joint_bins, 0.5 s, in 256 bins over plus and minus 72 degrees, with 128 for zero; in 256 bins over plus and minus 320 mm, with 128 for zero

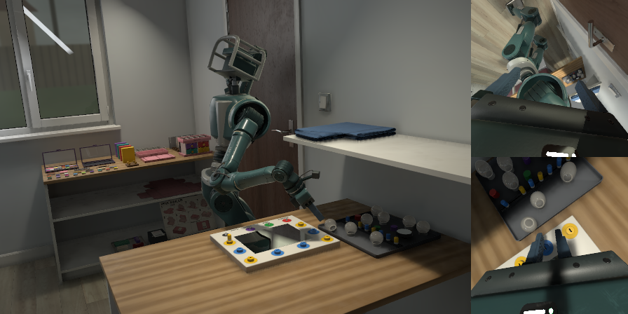R joints -38 29 71 102 -110 79 -39, 201 -638 93, 58 -8 -81, -12 -99 1, 23. L joints 153 -6 76 125 20 104 126, 101 362 418, 14 -57 -81, 84 -37 40, 110. Torso joints 382. Base. Camera -273 -1961 618, 14 97 -21, 99 -15 -6

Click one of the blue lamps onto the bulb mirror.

157 159 92 90 141 125 99 54 128 128 128 128 128 128 128 255 128 128 128 128
